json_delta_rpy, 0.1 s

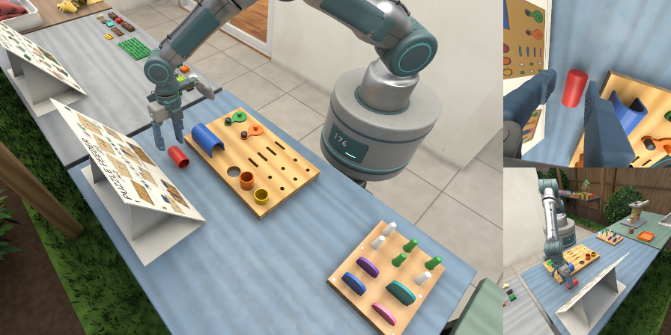R 605 -352 65, 6 7 -100, -100 1 -6, 50. Base. Camera 853 294 729, -42 -47 -78, -76 65 1

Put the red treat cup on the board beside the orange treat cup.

{"arm": {"position": {"x": -0.6, "y": 4.1, "z": 4.7}, "rotation": {"roll": -6.8, "pitch": 0.5, "yaw": -0.2}, "grip": 0.62}}
